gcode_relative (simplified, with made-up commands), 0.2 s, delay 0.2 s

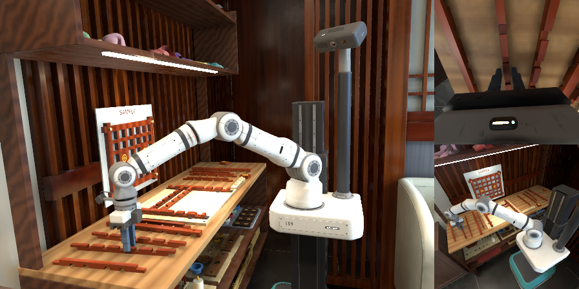R 597 -462 14, 0 0 -100, -99 -15 0, 22. Base. Camera 1335 142 455, -92 -37 -15, -37 93 -5

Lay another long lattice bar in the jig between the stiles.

G4 P0
